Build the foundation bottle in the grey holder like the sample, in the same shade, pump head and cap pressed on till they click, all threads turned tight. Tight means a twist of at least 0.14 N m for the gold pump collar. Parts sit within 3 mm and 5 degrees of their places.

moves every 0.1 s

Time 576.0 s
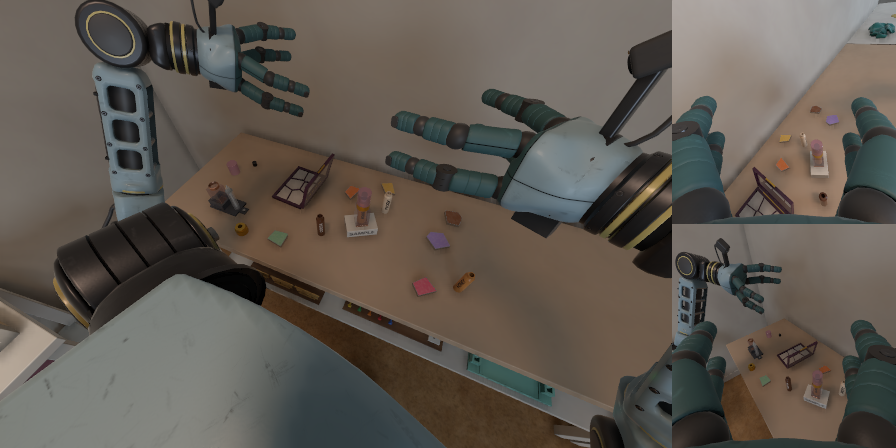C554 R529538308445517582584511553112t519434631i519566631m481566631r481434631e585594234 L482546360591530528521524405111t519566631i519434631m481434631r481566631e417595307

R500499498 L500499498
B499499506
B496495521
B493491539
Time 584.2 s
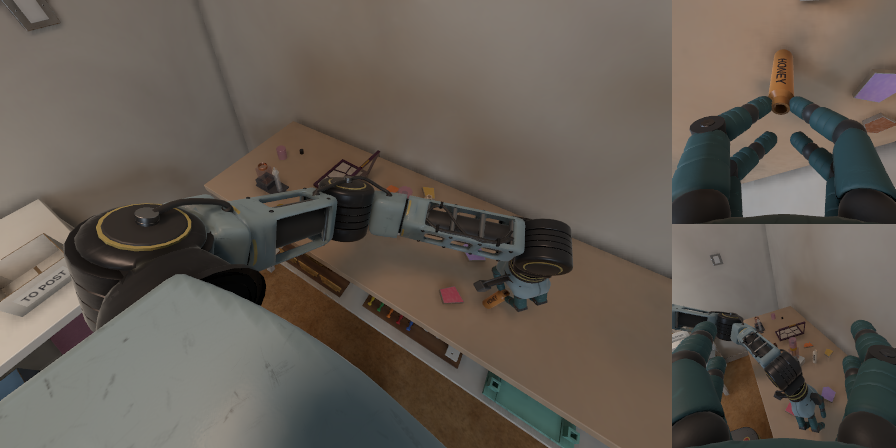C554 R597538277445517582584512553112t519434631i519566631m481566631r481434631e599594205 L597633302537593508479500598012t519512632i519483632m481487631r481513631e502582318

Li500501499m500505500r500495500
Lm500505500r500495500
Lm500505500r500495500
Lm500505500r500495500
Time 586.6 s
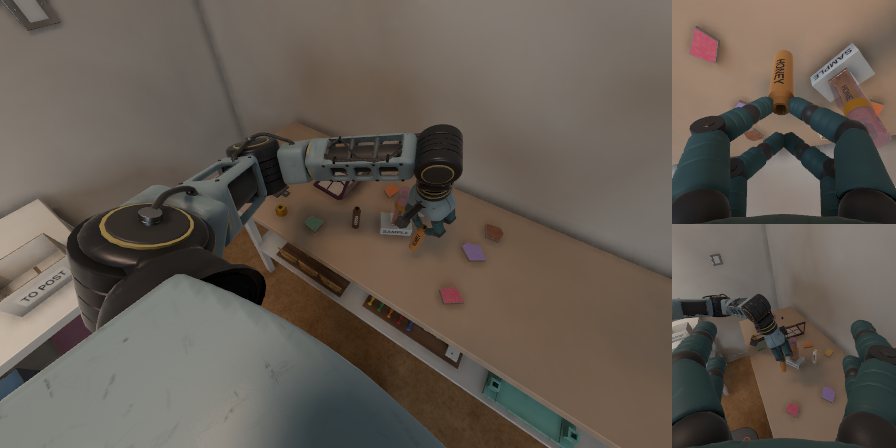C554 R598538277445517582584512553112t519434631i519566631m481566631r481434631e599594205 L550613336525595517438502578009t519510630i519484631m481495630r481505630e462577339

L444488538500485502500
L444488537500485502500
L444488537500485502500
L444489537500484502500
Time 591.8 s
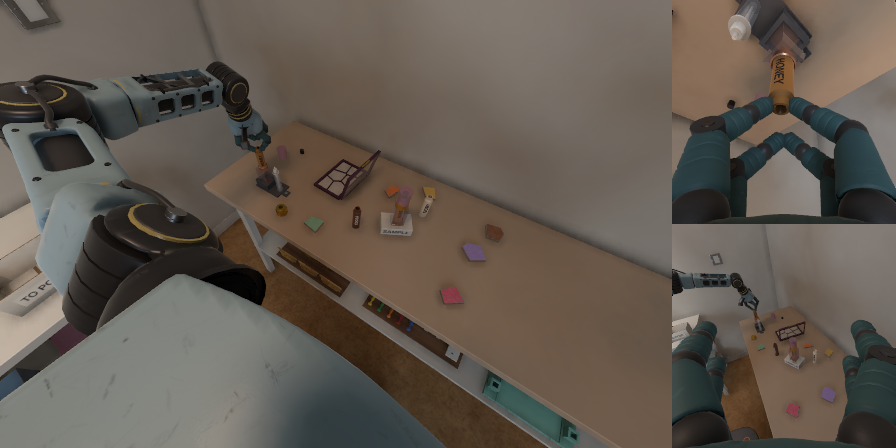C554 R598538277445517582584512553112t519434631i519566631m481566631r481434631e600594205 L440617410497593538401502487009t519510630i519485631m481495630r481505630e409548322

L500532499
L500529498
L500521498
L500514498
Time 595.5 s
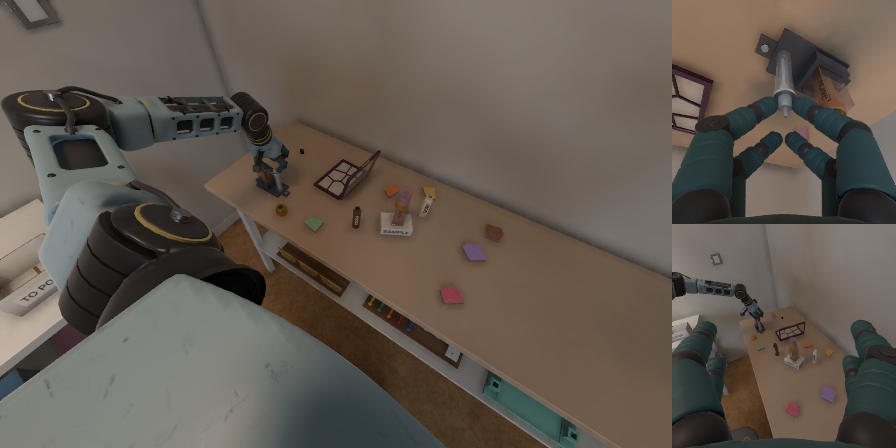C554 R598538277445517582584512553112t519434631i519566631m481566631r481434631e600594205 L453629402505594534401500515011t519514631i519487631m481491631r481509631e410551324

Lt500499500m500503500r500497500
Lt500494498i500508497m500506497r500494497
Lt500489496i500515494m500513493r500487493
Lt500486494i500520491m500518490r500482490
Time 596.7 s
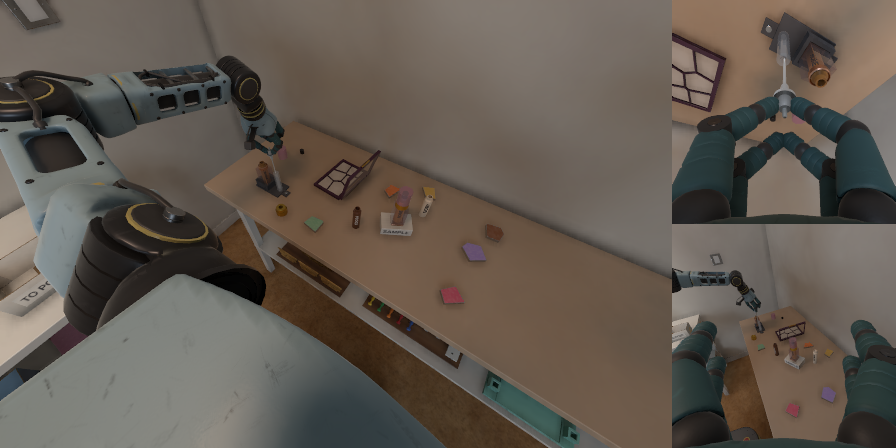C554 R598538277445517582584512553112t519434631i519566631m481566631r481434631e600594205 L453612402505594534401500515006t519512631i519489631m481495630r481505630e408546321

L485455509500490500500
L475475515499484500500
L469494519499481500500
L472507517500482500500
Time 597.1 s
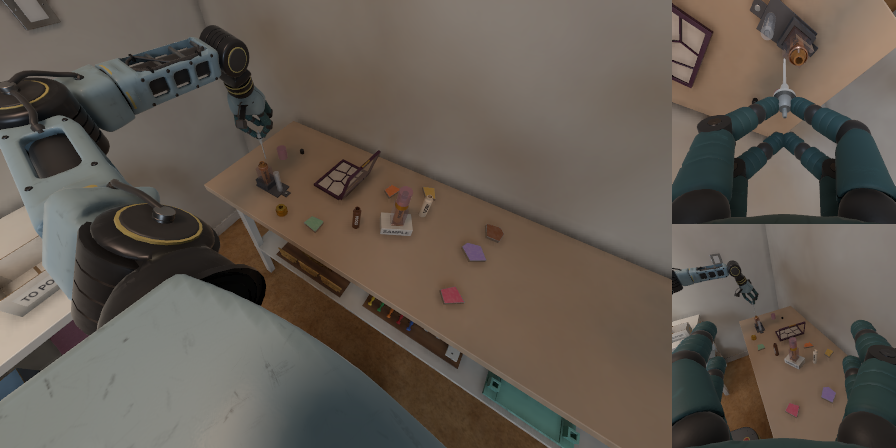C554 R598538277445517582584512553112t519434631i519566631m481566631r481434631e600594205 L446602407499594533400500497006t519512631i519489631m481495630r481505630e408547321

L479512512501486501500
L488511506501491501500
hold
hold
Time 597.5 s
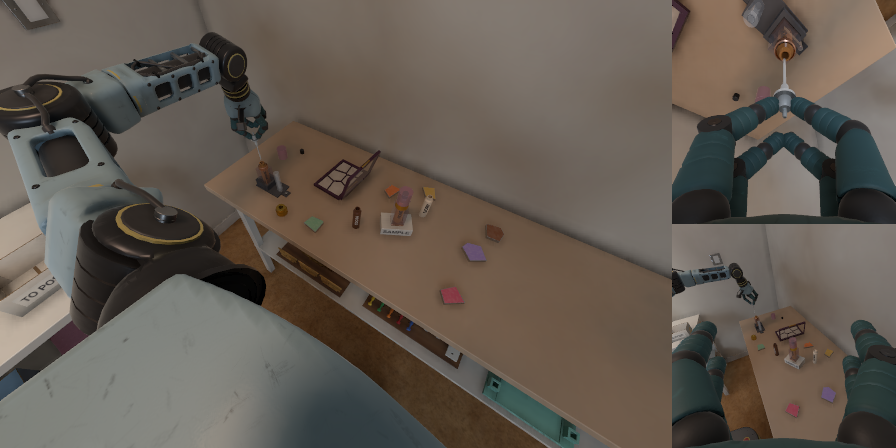C554 R598538277445517582584512553112t519434631i519566631m481566631r481434631e600594205 L441605410495594533401500487006t519512631i519489631m481495630r481505630e410548323

hold
hold
L499502499
L499506500
L499511500
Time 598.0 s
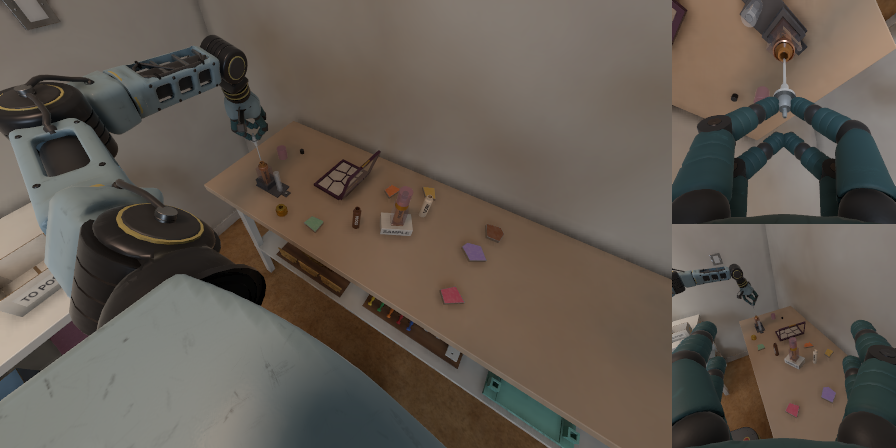C554 R598538277445517582584512553112t519434631i519566631m481566631r481434631e600594205 L441606410495594533401499487006t519512631i519489631m481495630r481505630e410549323

L500517500
L500524499
L500531498
L500532498
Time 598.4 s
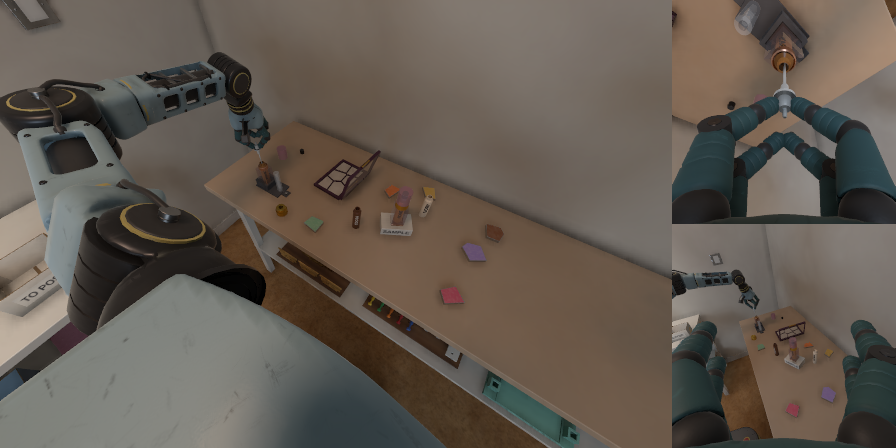C554 R598538277445517582584512553112t519434631i519566631m481566631r481434631e600594205 L441615410495594533401499487006t519512631i519489631m481495630r481505630e410550323

L500531498
L500526499
L500521499
L500515498
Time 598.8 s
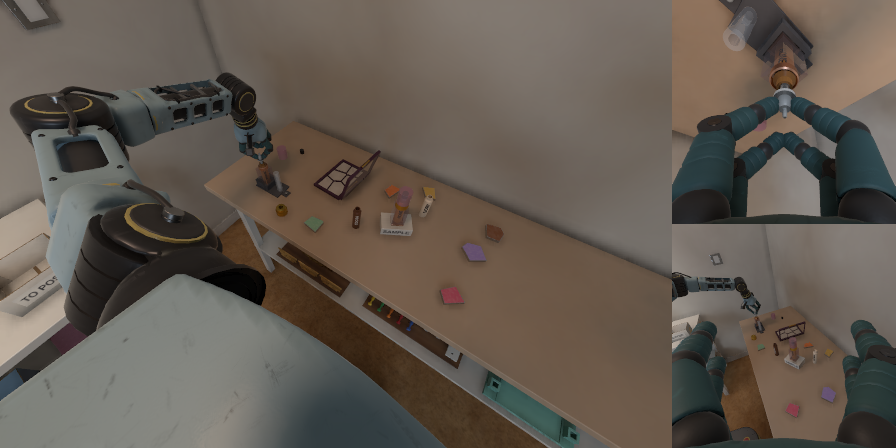C554 R598538277445517582584512553112t519434631i519566631m481566631r481434631e600594205 L441624410495594533401499487006t519512631i519489631m481495630r481505630e412552325

L500510498
L500505499
L500502499
hold
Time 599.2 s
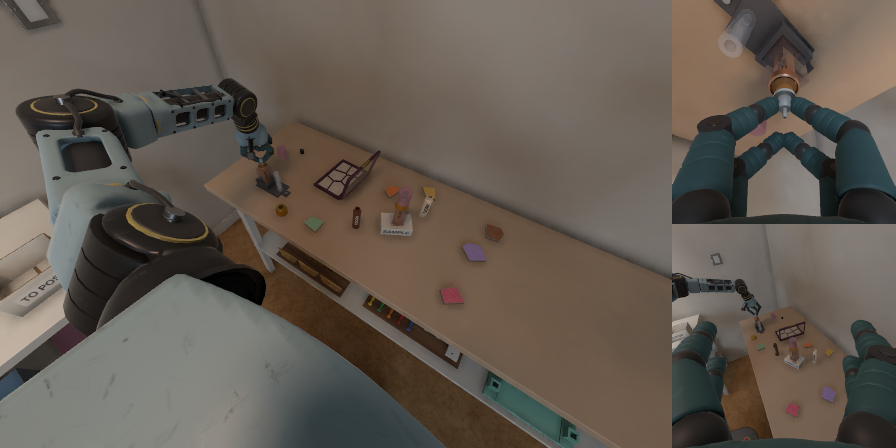C554 R598538277445517582584512553112t519434631i519566631m481566631r481434631e600594205 L441626410495594534401499487006t519512631i519489631m481495630r481505630e412553325

hold
hold
L500490498t500494498i500511496m500509496r500491496
L501483496499498499500t500499500i500500499m500500501r500501500
L507482484496493497500t500502500i500498500m500498500r500502500
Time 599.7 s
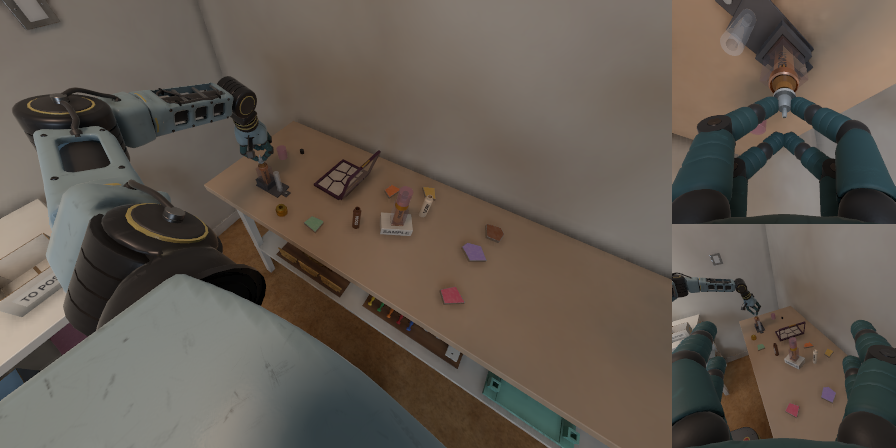C554 R598538277445517582584512553112t519434631i519566631m481566631r481434631e600594205 L441624410495594533401499486008t519512631i519488631m481494631r481506631e412552324

L513488470493488495500t500504500i500496500m500496500r500504500
L519498459491484494500t500511500i500490500m500487500r500513500
L520506455490482494500t500522499i500479499m500475500r500524500
L521514453489481494500t500517500i500482500r500523500
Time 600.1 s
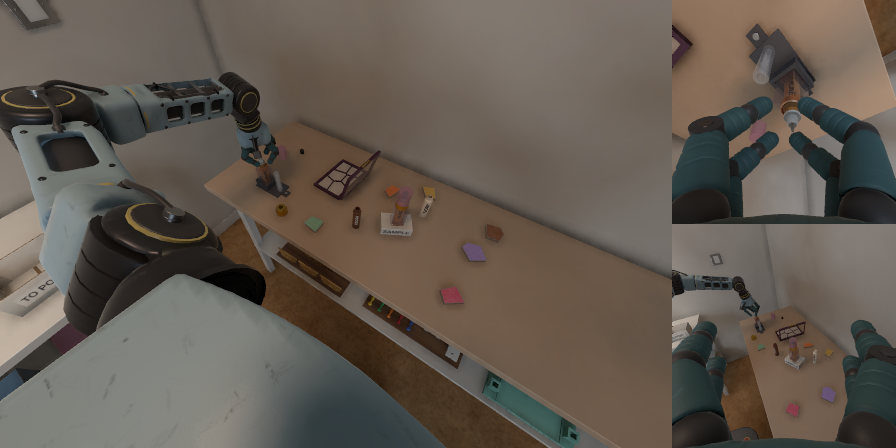C554 R598538277445517582584512553112t519434631i519566631m481566631r481434631e600594205 L446622399496597525404504471027t519523631i519479631m481483631r481517631e409549322

L520518454489481494500r500516500
L520523455489480494500
L519526457489480495500m500497500r500503500
L517530462489481496500
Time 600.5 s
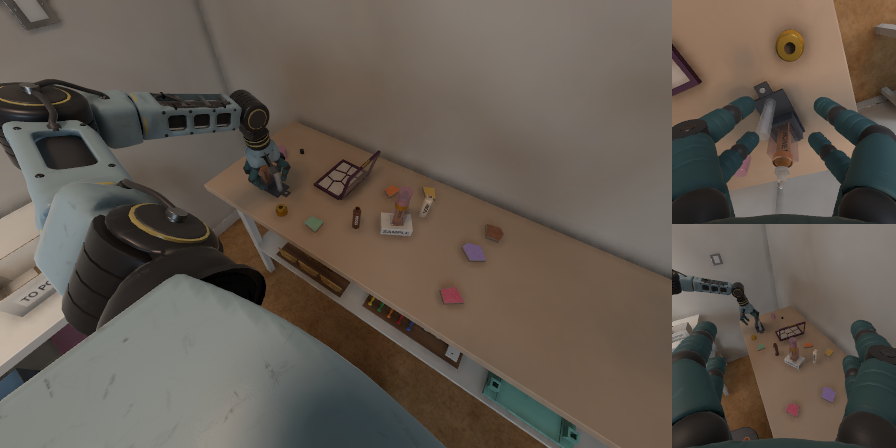C554 R598538277445517582584512553112t519434631i519566631m481566631r481434631e600594205 L453629384498599512414505450050t519533631i519467631m481468631r481532631e409548321

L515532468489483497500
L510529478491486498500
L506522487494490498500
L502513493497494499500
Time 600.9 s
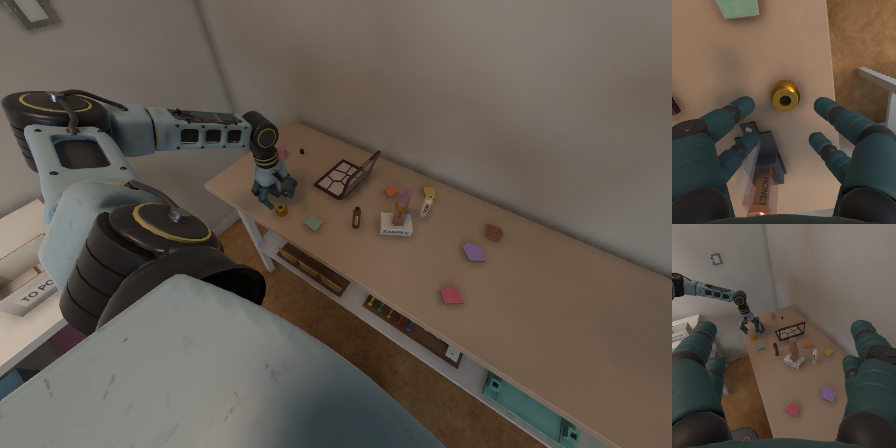C554 R598538277445517582584512553112t519434631i519566631m481566631r481434631e600594205 L457639376500600502424501435050t519533631i519467631m481468631r481532631e410551323

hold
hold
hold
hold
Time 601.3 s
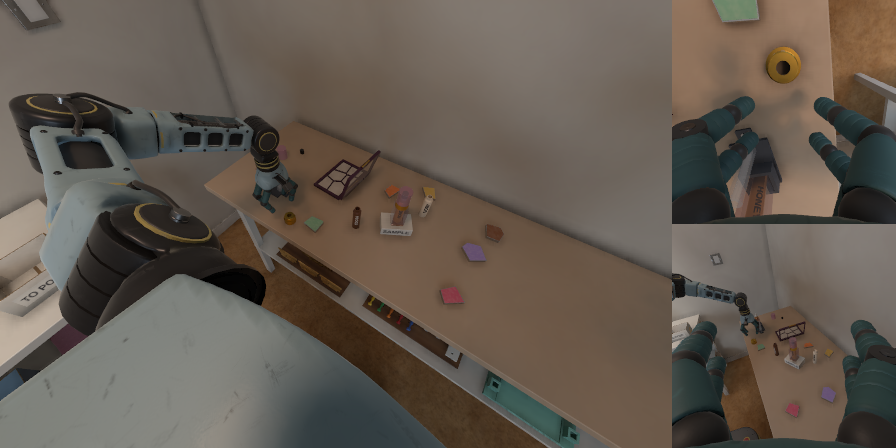C554 R598538277445517582584512553112t519434631i519566631m481566631r481434631e600594205 L457641375500600500426500433050t519533631i519467631m481467631r481532631e411552324

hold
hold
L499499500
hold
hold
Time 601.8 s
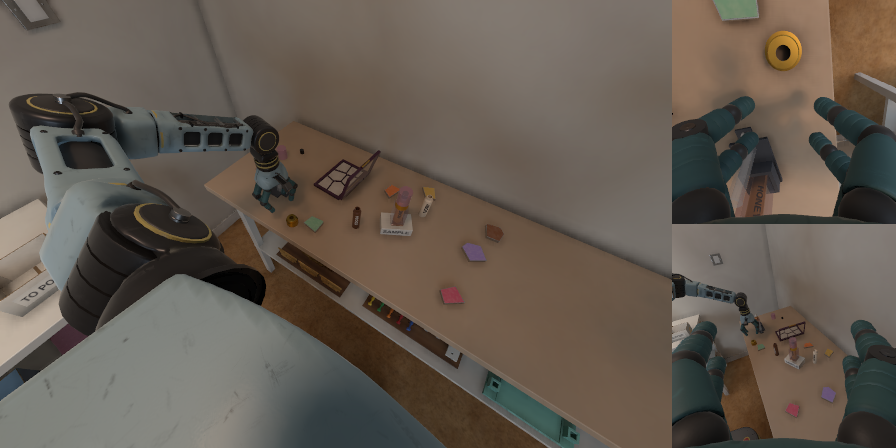C554 R598538277445517582584512553112t519434631i519566631m481566631r481434631e600594205 L457641375500600500426500433050t519533631i519467631m481467631r481532631e411552324

hold
L502498498500497500500
L504497496500494500500
L506496492500488500500
L508496490500484500500
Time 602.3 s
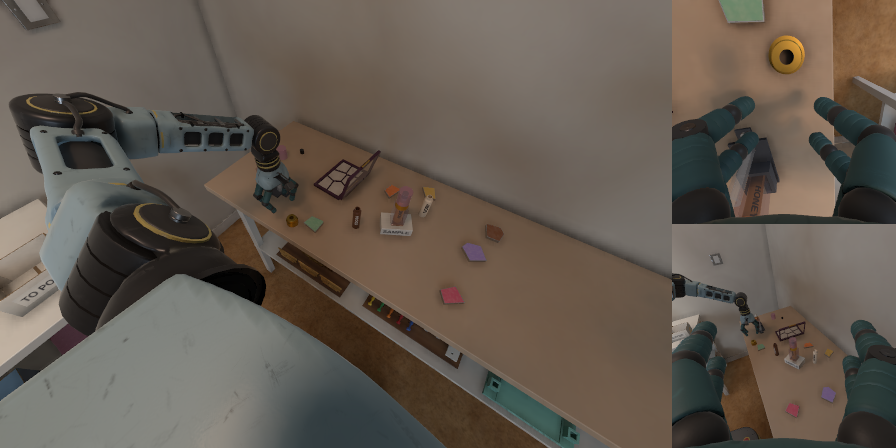C554 R598538277445517582584512553112t519434631i519566631m481566631r481434631e600594205 L458640374500600500430500429050t519533631i519467631m481467631r481532631e410552324

L510495488500481500500
L511495487500479500500
L512496487500478500500
L511497487500478500500
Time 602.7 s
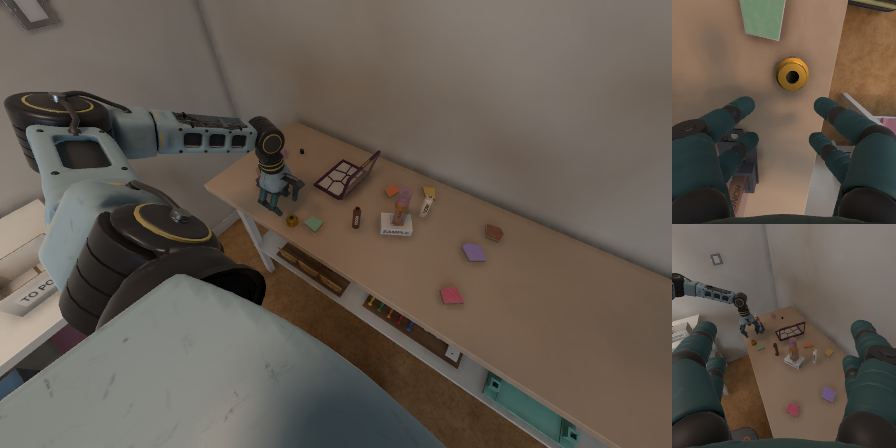C554 R598538277445517582584512553112t519434631i519566631m481566631r481434631e600594205 L461639371500600500448500414050t519533631i519467631m481467631r481532631e410551323

L512498486500479500500
L511499487500479500500
L511501487500480499500
L509504489500481499500
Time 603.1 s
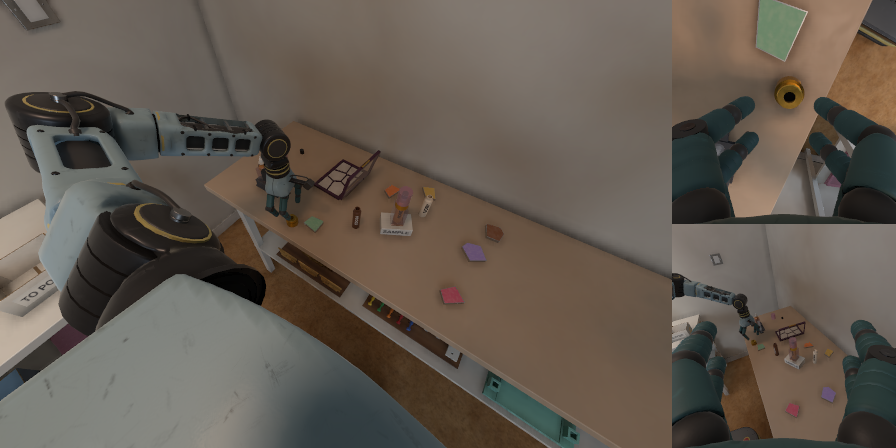C554 R598538277445517582584512553112t519434631i519566631m481566631r481434631e600594205 L465639367500600500470500404050t519533631i519467631m481467631r481532631e410551324

L506505492500485500500
L503505495500489500500
hold
hold
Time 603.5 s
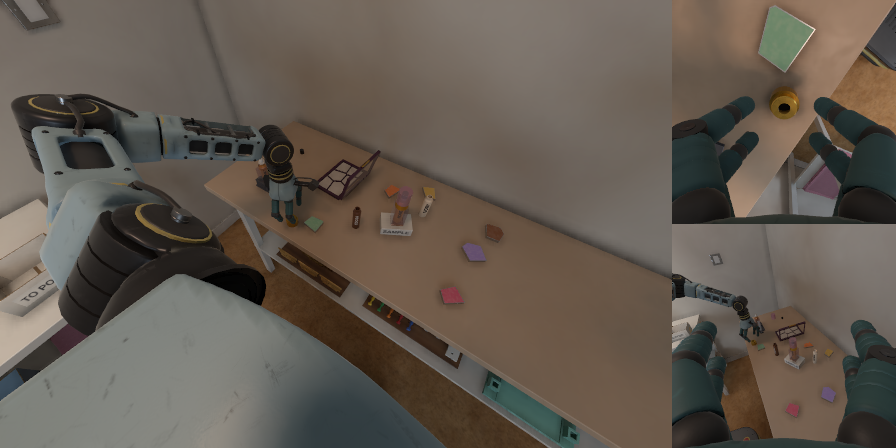C554 R598538277445517582584512553112t519434631i519566631m481566631r481434631e600594205 L467641365500600500485500401050t519533631i519467631m481467631r481532631e411552324

L500500499500499500500
hold
hold
hold
L500507499t500495500i500505500m500505500r500495500
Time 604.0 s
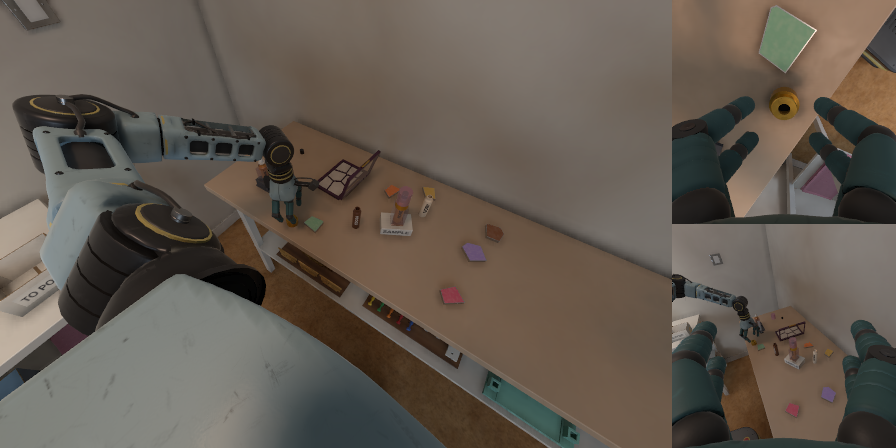C554 R598538277445517582584512553112t519434631i519566631m481566631r481434631e600594205 L467641365500600500486500401050t519533631i519467631m481467631r481532631e411553324

L500515498
L500523498t500495500i500505500m500505500
L499526499500500500500t500495500i500506500m500505500r500495500
L500522499t500495500i500506500m500505500r500495500
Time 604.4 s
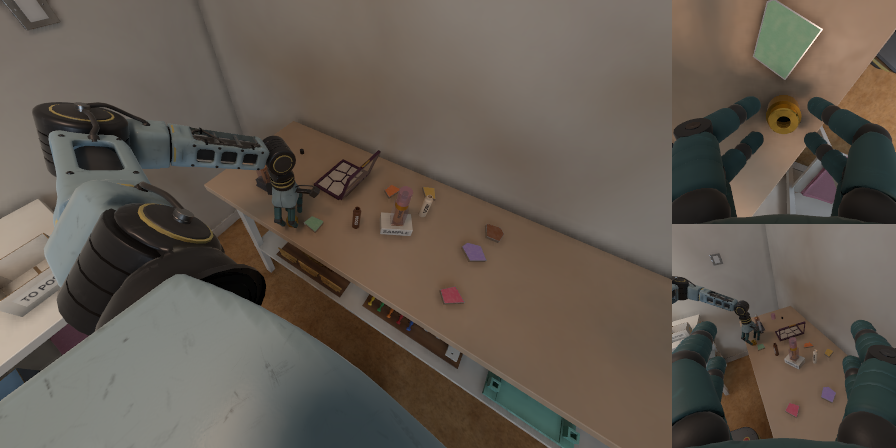C554 R598538277445517582584512553112t519434631i519566631m481566631r481434631e600594205 L467648365500600500486500401038t519527631i519473631m481473631r481527631e412556325

L499515499t500495500i500506500m500505500r500495500
L500507499t500495500i500506500m500505500r500495500
Lt500495500i500506500m500505500r500495500
Lt500495500i500506500m500505500r500495500
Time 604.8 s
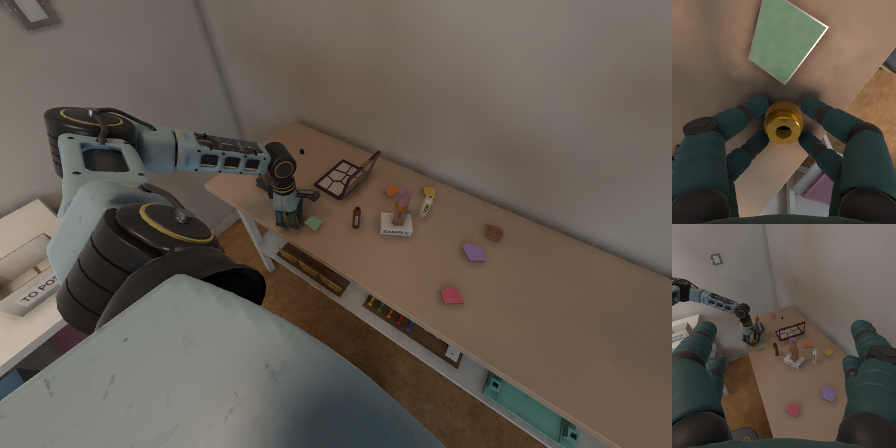C554 R598538277445517582584512553112t519434631i519566631m481566631r481434631e600594205 L467651365500600500486500401025t519521631i519480631m481479631r481521631e413558326

Lt500495500i500506500m500505500r500495500
Lt500495500i500506500m500505500r500495500
Lt500495500i500506500m500505500r500495500
Lt500495500i500506500m500505500r500495500
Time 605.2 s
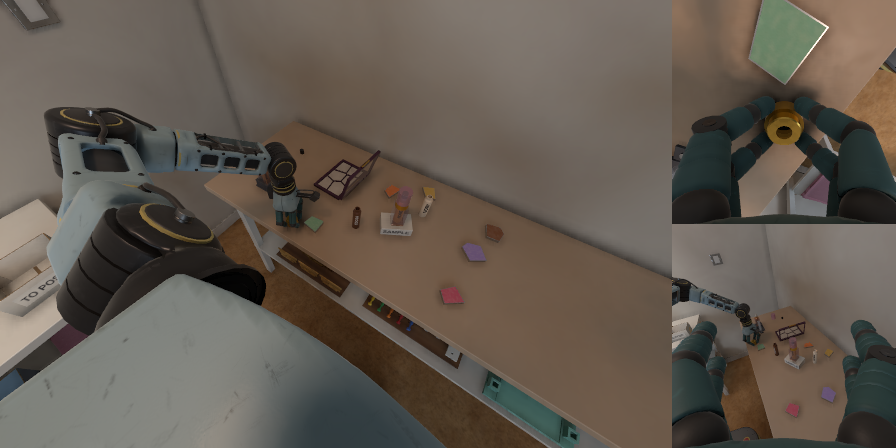C554 R598538277445517582584512553112t519434631i519566631m481566631r481434631e600594205 L467651365500600500486500401014t519516631i519485632m481483631r481517631e413558326

Lt500498499i500504498m500503499r500497499
Lt500496498i500508496m500508497r500492497
L500500499t500493497i500513494m500513495r500488495
Lt500493497m500513495r500487495
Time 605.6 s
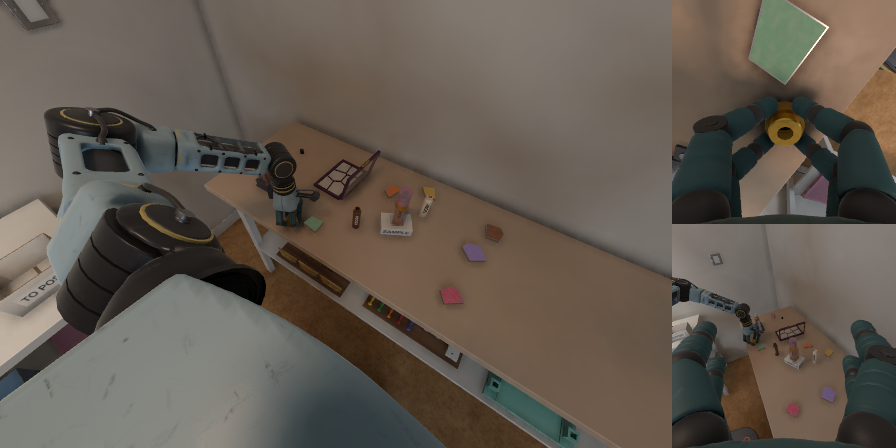C554 R598538277445517582584512553112t519434631i519566631m481566631r481434631e600594205 L467651365500600500486500401010t519514630i519487631m481484631r481516631e413558326

hold
L500500499
hold
hold
L500492499
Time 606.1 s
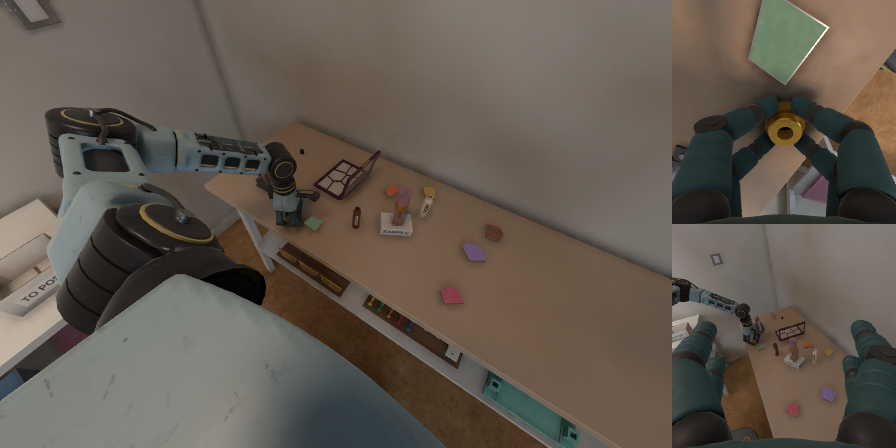C554 R598538277445517582584512553112t519434631i519566631m481566631r481434631e600594205 L467651365500600500486500401009t519513630i519488630m481485631r481516631e413558326

L500483499
L500467499
L500454499
L499446498
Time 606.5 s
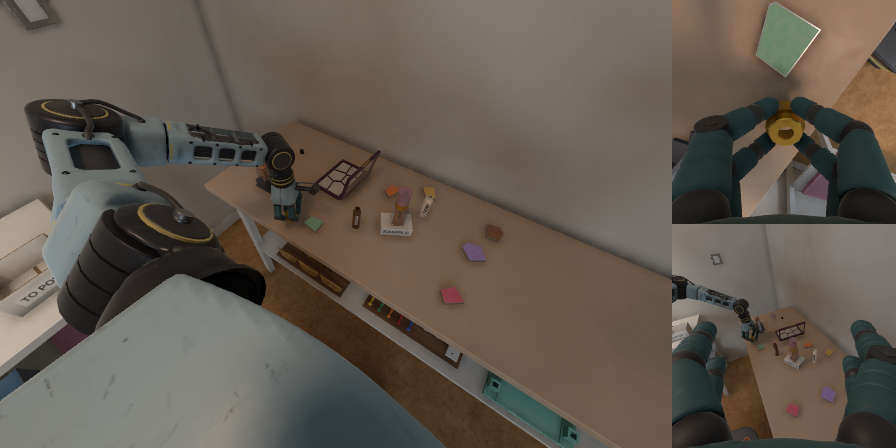C554 R598538277445517582584512553112t519434631i519566631m481566631r481434631e600594205 L467645365500600500486500401009t519513630i519488630m481486631r481516631e411553324

L500443499
L500444499
L500447499
L499458498
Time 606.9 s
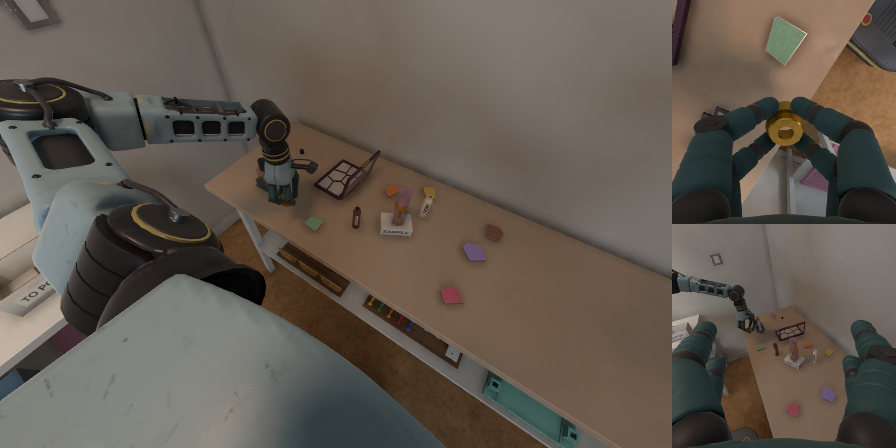C554 R598538277445517582584512553112t519434631i519566631m481566631r481434631e600594205 L467624365500600500486500401009t519513630i519488630m481486631r481516631e408546321

L500469499
L500483499
hold
hold
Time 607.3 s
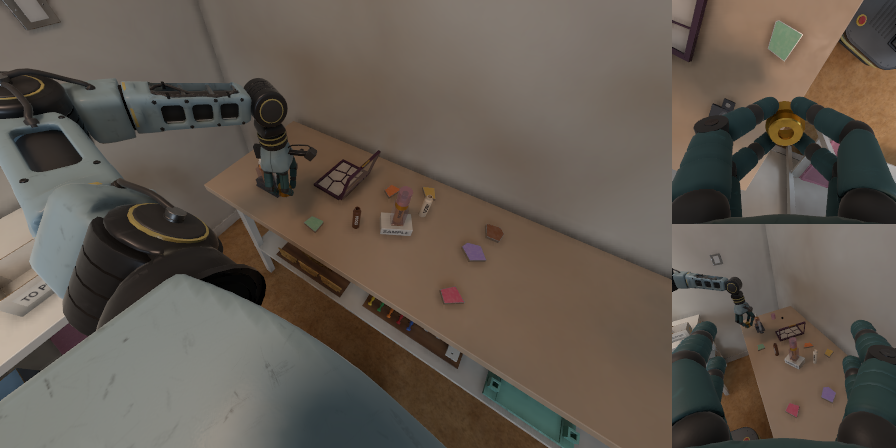C554 R598538277445517582584512553112t519434631i519566631m481566631r481434631e600594205 L467617365500600500486500401009t519513630i519488630m481486631r481516631e407544320

hold
B501501500
B506505503
B515514507
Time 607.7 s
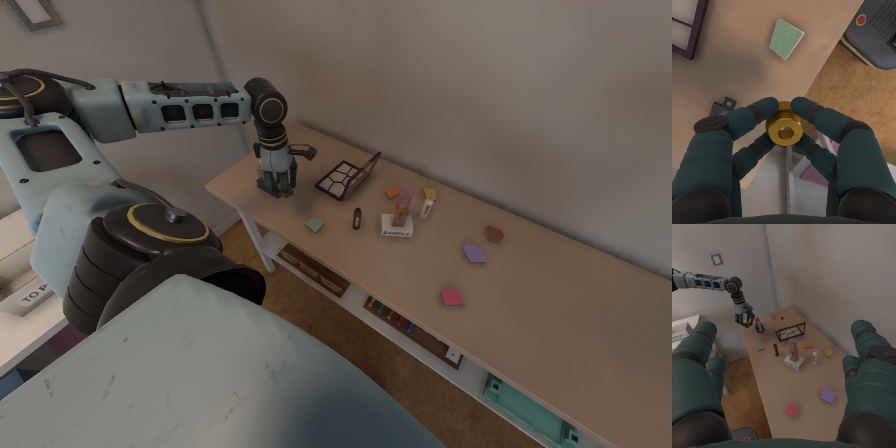C553 R598538277445517582584511553112t519434631i519566631m481566631r481434631e600594205 L467616365500600500486500401009t519513630i519488630m481486631r481516631e407544321

B526524512
B534532516
B540537519
B544541520
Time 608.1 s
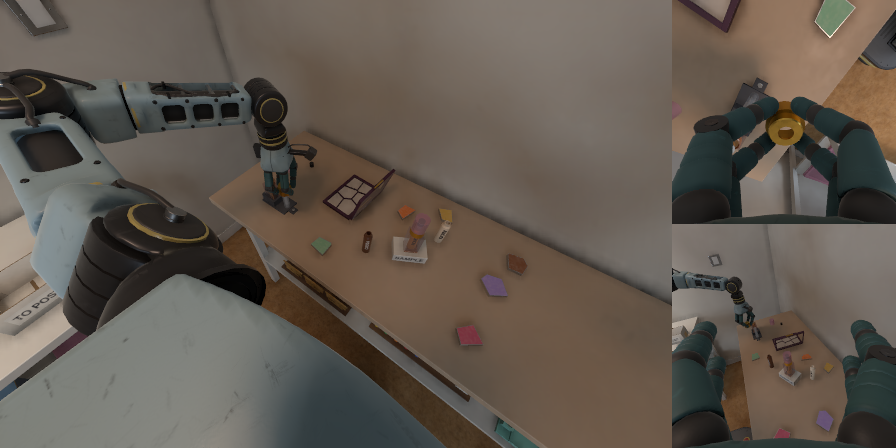C554 R598538277445517582584512553112t519434631i519566631m481566631r481434631e600594201 L467617365500600500486500401009t519513630i519488630m481486631r481516631e408544317

R499499498 B544541520
B540538519
L499498497 B534532517
B527525513
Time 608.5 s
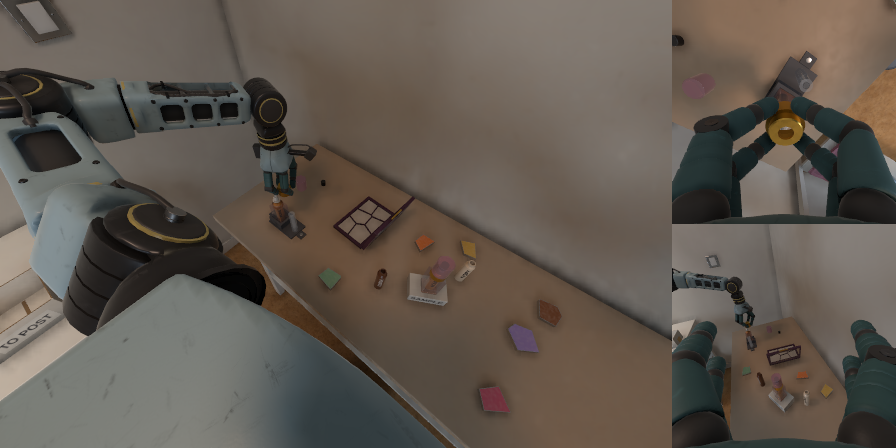C554 R598538276445518582584512553112t519434631i519566631m481566631r481434631e600594201 L467617364500600500486500401009t519513630i519488630m481486631r481516631e408544316

B517516508
hold
hold
B500500500
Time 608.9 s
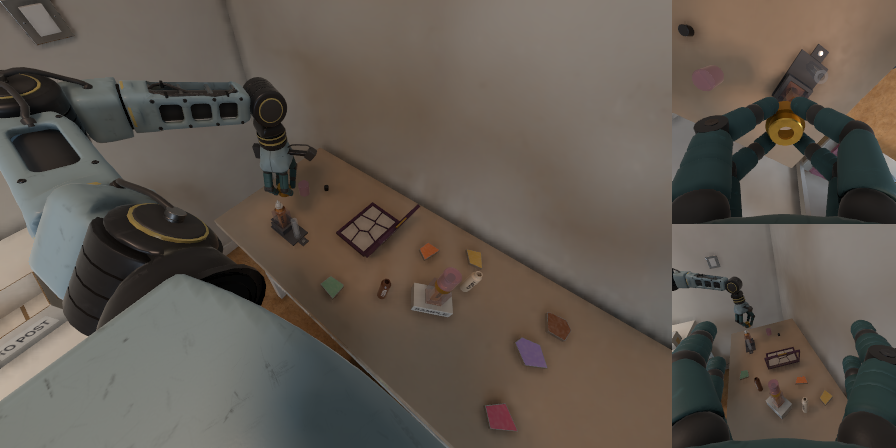C554 R598538276445517582584512553112t519434631i519566631m481566631r481434631e600594204 L467617364500600500486500401009t519513630i519488630m481486631r481516631e407544318

L500496498500497500500
L498495501500493500500
L494494497500486500500
L489494489500481500500
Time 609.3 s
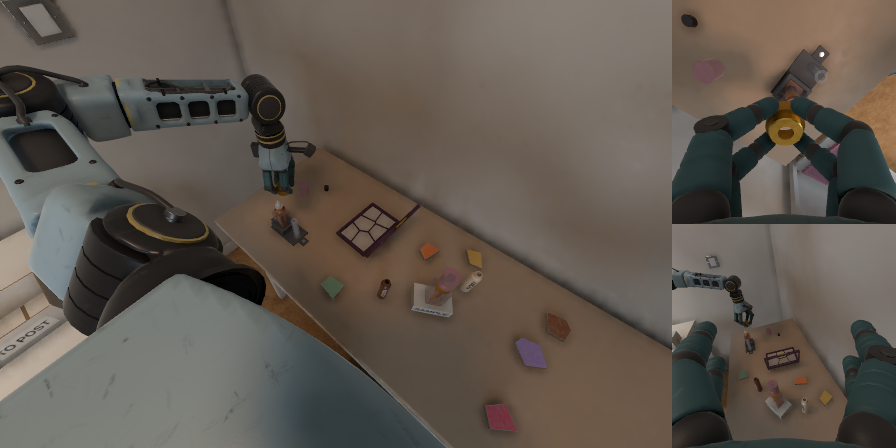C554 R598538277445517582584512553112t519434631i519566631m481566631r481434631e600594205 L466615364500600500493500400009t519513630i519488630m481486631r481516631e407543318

L486500484500478500500
L487507485500479500500
L491511490500483500500
L495510496500488500500t499495498i501511495m501511495r501488495
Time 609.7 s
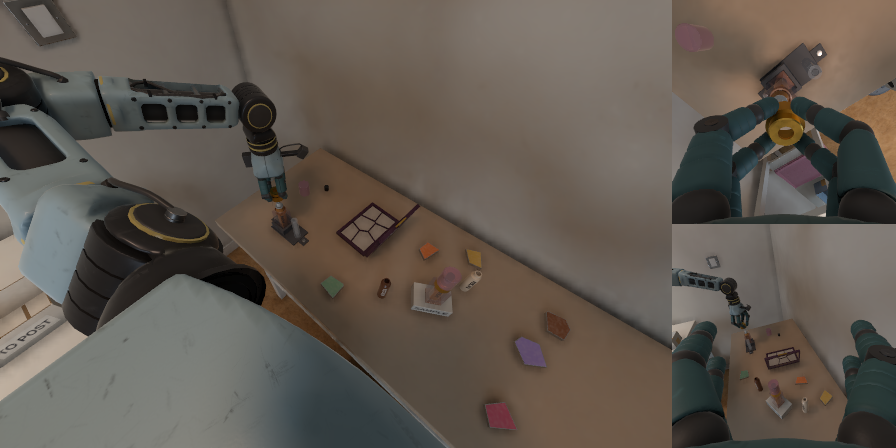C554 R598538277445517582584511553112t519434631i519566631m481566631r481434631e600594206 L462617360500600500516500401009t519513630i519488630m481486631r481516631e405539316

L498506498500493500500
hold
Li501510496m501510496r501488495
hold
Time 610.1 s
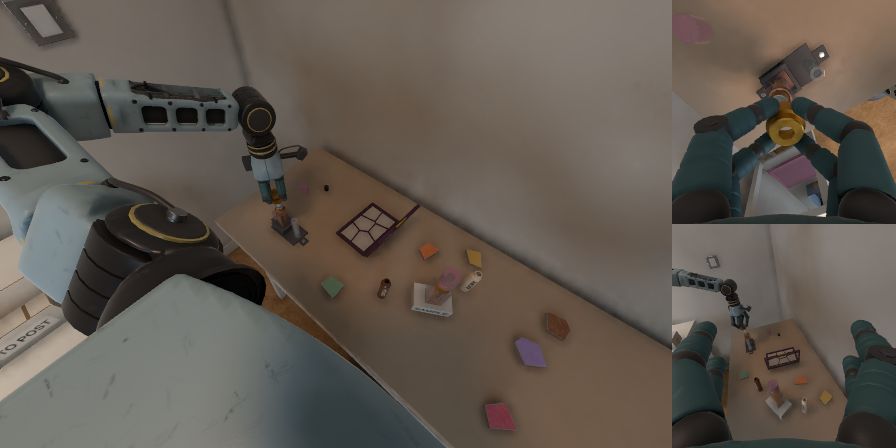C554 R598538277445517582584512553112t519434631i519566631m481566631r481434631e600594205 L462618360500600500522500403009t519514630i519488630m481486630r481516631e405538315

hold
L500500499
L499502500
L499506503
L498512504
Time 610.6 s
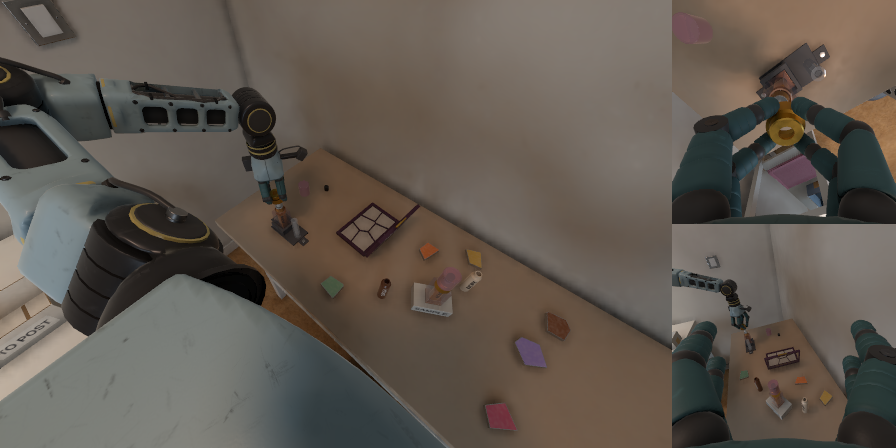C554 R598538277445517582584512553112t519434631i519566631m481566631r481434631e600594205 L462619360500600500522500402009t519514630i519488630m481486630r481516630e405539315

L499517503
L499520501i501510496m501510496r501488495
L500520500i501510496m501510496r501488495
L500518499i501510496m501510496r501488495
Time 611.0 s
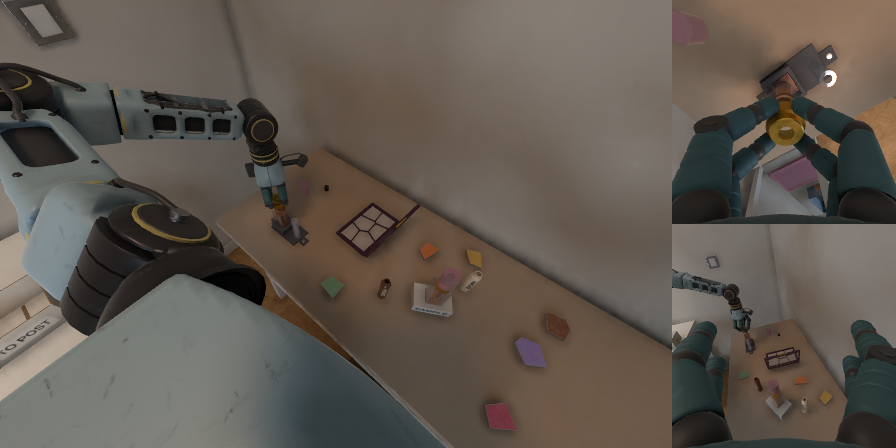C554 R598538277445517582584512553112t519434631i519566631m481566631r481434631e600594205 L461625361500600500522500402009t519514630i519488630m481486630r481516630e406541317

L499515499i501510496m501510496r501488495
L499511499i501510496m501510496r501488495
L500508499t499494498i501510496m501510496r501488495
L500506499i501510496m501510496r501488495
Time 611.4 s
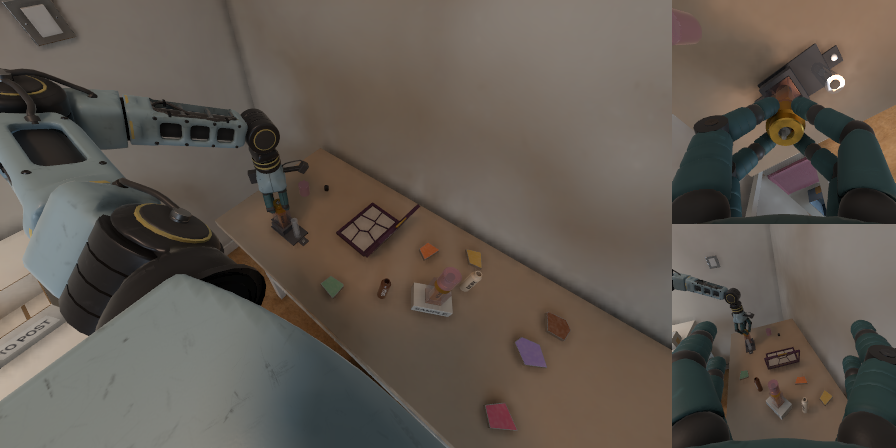C554 R598538277445517582584512553112t519434631i519566631m481566631r481434631e600594205 L461630361500600500522500402009t519514630i519488630m481486630r481516630e406543318

L500504499i501510496m501510497r501488496
L500503499i501510496m501510497r501488496
Li501510496m501510496r501488496
Li501510496m501511496r501488496
Li501510496m501511496r501488496
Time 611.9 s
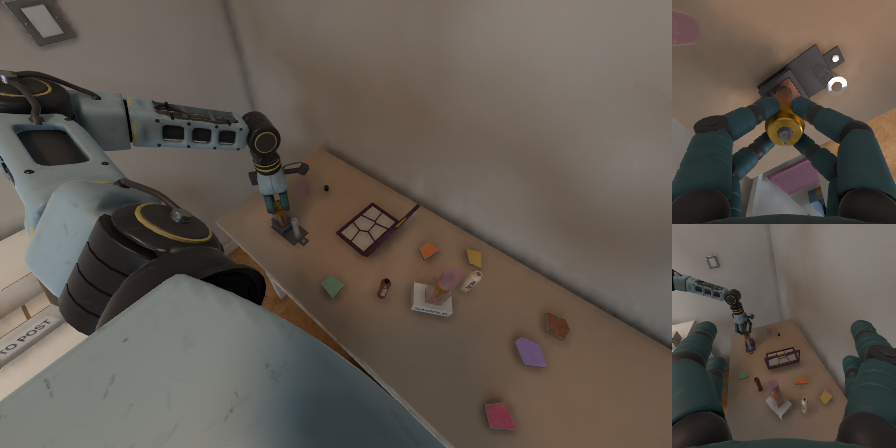C554 R598538277445517582584511553112t519434631i519566631m481566631r481434631e600594205 L461631362500600500522500402008t519513630i519488630m481485631r481515630e407543319

Li501510496m501511496r501488496
Li501510496m501511496r501488496
L500501499500502500500i501510496m501511496r501488496
L500501499500515500500i501510496m501511496r501488496
L500501498500531500500i501510496m501511496r501488496
L500501498500547500500i501510496m501511496r501488496
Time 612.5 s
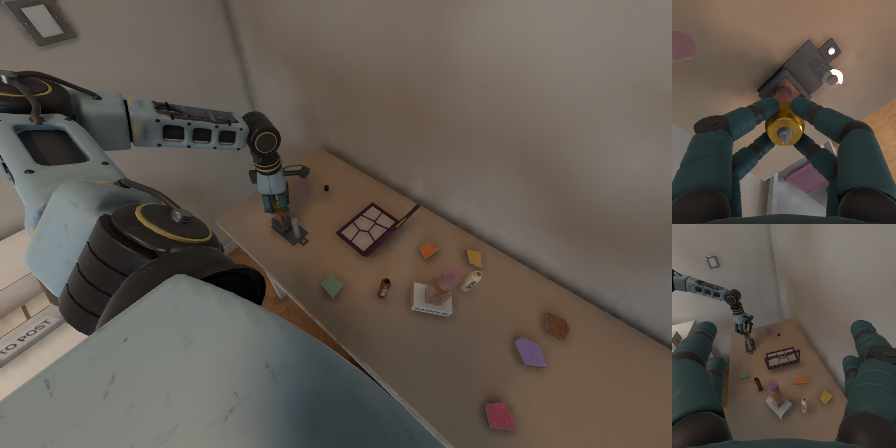C554 R598538277445517582584512553112t519434631i519566631m481566631r481434631e600594205 L461631361500600500508500400008t519513630i519488630m481485631r481515630e407543319

L499501498500558500500i501510496m501511496r501488496
L499501498500565500500i501510496m501511496r501488496
L499501498500567500500i501510496m501511496r501488496
L499501499500568500500i501510496m501511496r501488496
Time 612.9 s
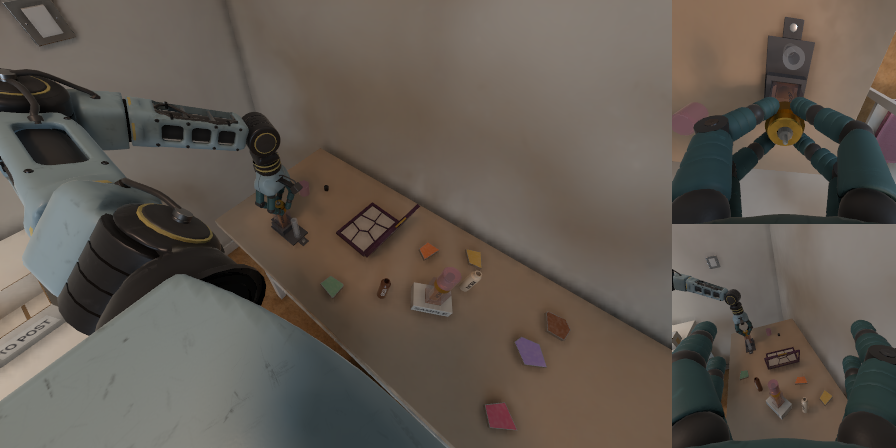C554 R598538277445517582584512553112t519434631i519566631m481566631r481434631e600594205 L461631361500600500443500418008t519513630i519488630m481485631r481515630e407543319

L499501499500568500500i501510496m502511495r501488496
L499501499500568500500i502510496m502511495r502488496
L499501499500568501500i502510496m502511496r502488496
L498502499499569501500i502510496m502511496r502488496
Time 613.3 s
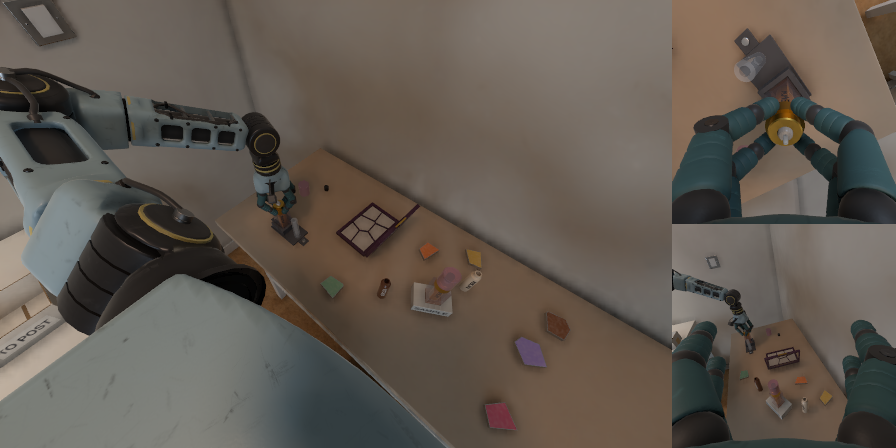C554 R598538277445517582584512553112t519434631i519566631m481566631r481434631e600594205 L461631361500600501400500491008t519513630i519488630m481485630r481515630e407542319

L498502499499569501500i502510496m502511496r502488496
L498501500499569500500i502510496m502511496r502489496
L498501500500568500500i502510496m502511496r502489496
L498501500500568500500i502510496m502511496r502489496
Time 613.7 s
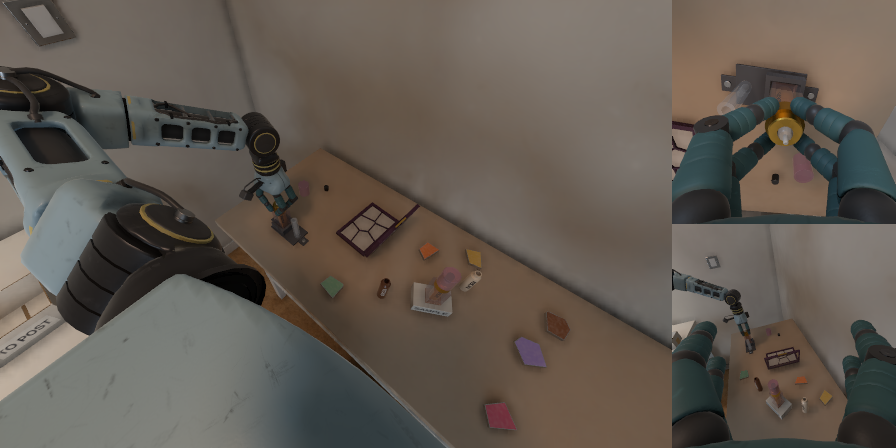C554 R598538277445517582584512553112t519434631i519566631m481566631r481434631e600594205 L461631361500600500423500563008t519513630i519488630m481485631r481515630e407542319

L499502500500568500500i502510496m502511496r502489496e499504500
L499502500500568500500i502510496m502511496r502489496
L499502500500568500500i502510496m502511496r502489496
L499501500500568500500i502510496m502511496r502489496
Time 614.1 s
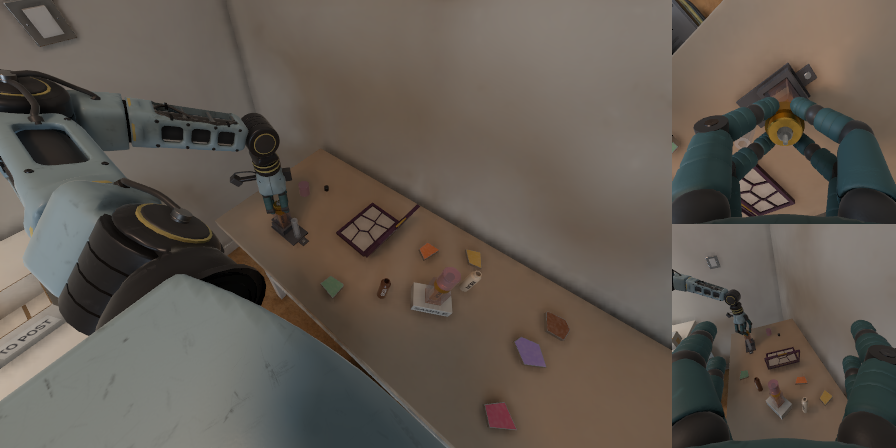C554 R598538277445517582584511553112t519434631i519566631m481566631r481434631e600594206 L461632361500600500489500599008t519513630i519488630m481485631r481515630e407543319

L499502500500567501500i502510496m502511496r502489496
L500502500500562501500i502510496m502511496r502489496
L500501500500554501500i502510496m502511496r502489496
L499501500500536500500i502510496m502511496r502489496
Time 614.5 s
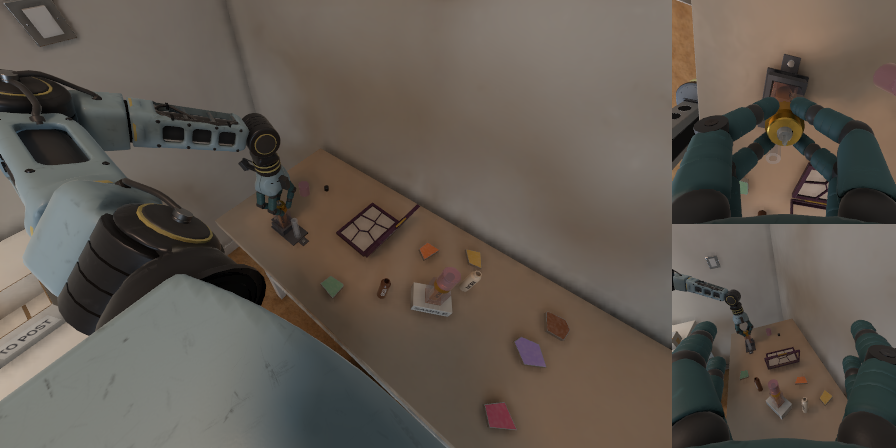C554 R598538277445517582584512553112t519434631i519566631m481566631r481434631e600594206 L461632361499600500554500584008t519513630i519488630m481485631r481515630e407543319

L499501500500519500500i502510496m502511496r502489496
Li502510496m502511495r502489496
Li502510496m502511495r502489496
Li502510496m502511495r502489496
Li502510496m502511496r502489496
